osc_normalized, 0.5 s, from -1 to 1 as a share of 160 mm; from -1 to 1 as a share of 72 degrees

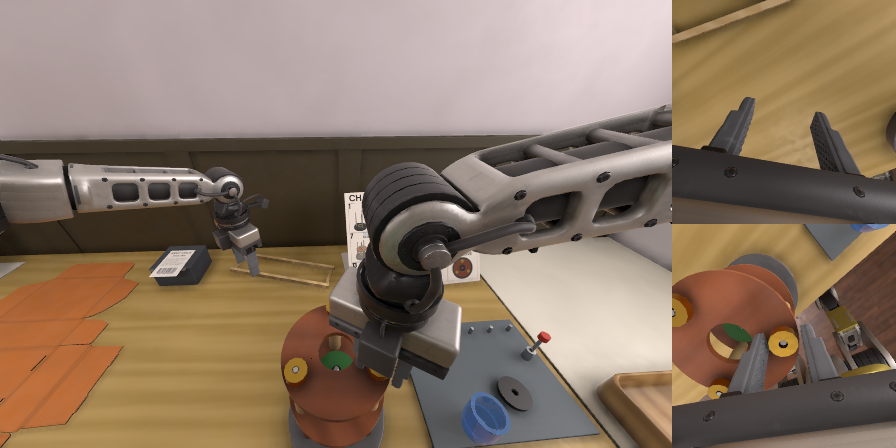R 269 -4 258, 1 0 -100, -26 -97 0, 34. L 480 320 162, 0 0 -100, -50 -87 0, 58. Base. Camera 127 19 546, 82 18 -54, 21 -98 0

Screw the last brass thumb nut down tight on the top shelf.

[0.000, 0.000, 0.000, -0.009, 0.006, 0.828, 0.38, 0.000, 0.000, 0.000, 0.000, 0.000, 0.000, -0.05, 0.000, 0.000, 0.000]
